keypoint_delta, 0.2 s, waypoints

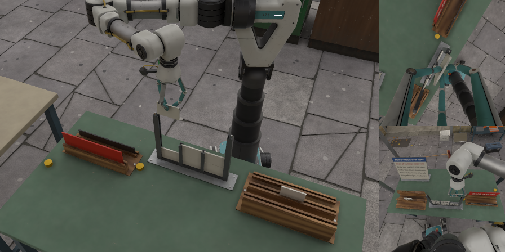R -77 898 937, -5 100 5, 40 -2 92, 13, tips 0 -7 199, 14 8 199, -13 8 200. Base. Camera 1223, 0 73 68, 100 0 0

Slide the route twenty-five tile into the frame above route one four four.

R498513500508501513498501490t500507497i500495499m501495499 B500500500
